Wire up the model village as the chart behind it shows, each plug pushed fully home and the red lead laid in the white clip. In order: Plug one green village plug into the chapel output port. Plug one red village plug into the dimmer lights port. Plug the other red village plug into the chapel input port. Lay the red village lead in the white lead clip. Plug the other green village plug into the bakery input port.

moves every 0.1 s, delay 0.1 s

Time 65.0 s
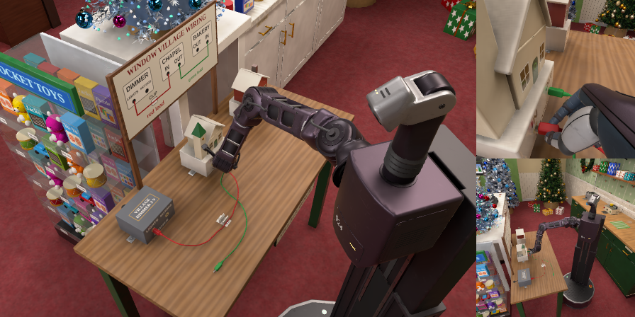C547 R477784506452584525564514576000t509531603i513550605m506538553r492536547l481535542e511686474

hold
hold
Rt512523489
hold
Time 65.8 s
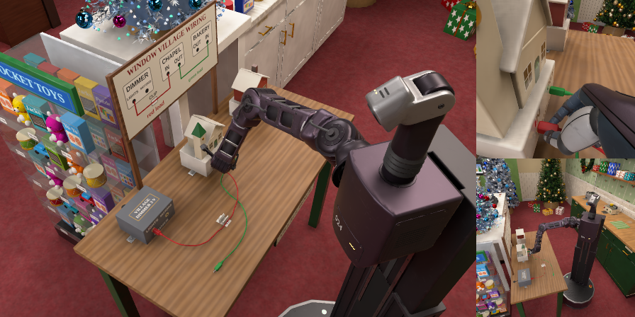C547 R476784505453584527567514573000t512531603i513550605m506538553r492536547l481535542e510686474

hold
R495499500i505474487
R496499501
R496499502
R497500503
R496501502
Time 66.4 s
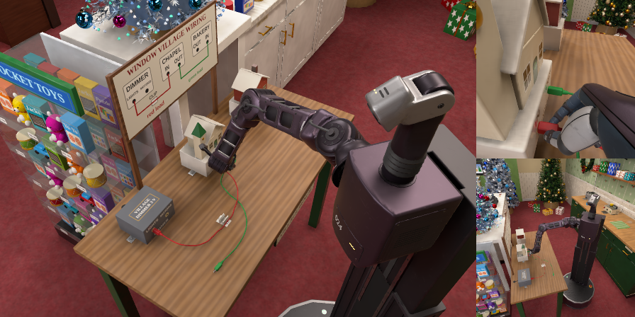C547 R476784505454584528569514571000t511531603i513550605m506538553r492536547l481535542e510686473

R496502501
R496501501
R496500501t512524488
hold
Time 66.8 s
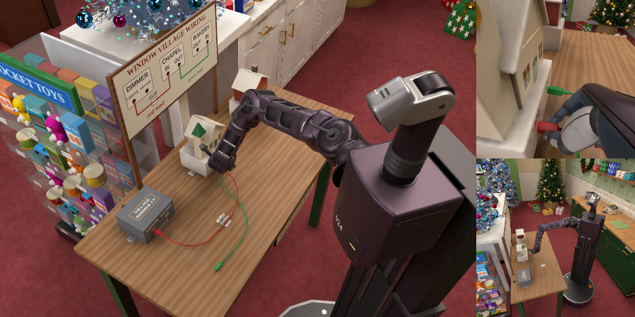C547 R476784505454584528569514571000t511531603i513550605m506538553r492536547l481535542e510687473

hold
R498500501501494501500
R501500500501488501500
R503500500500485500500
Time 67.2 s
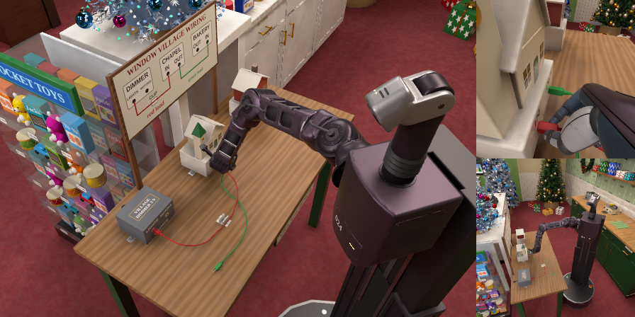C547 R476784505452584525563514577001t513531603i513550605m506538553r492536547l481535542e511686474

R504500499500486500500
R504500499500490500500
hold
R501499499t504525488
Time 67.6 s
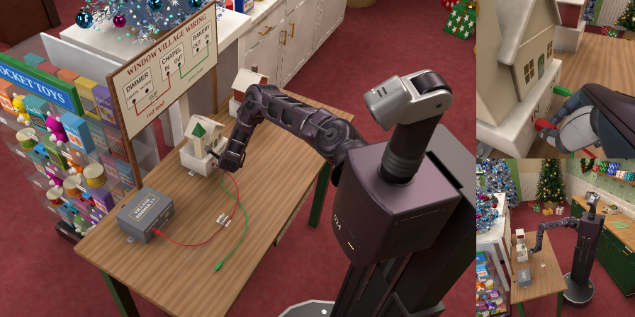C547 R477785505449584518552514585001t518530604i513549605m506538553r492536547l481535542e513685476

R501499499
hold
Rt502513495i502487495
R501499499500501501500t501500500i500499500
Rt501498500i500502500
Rt501496500i500504500
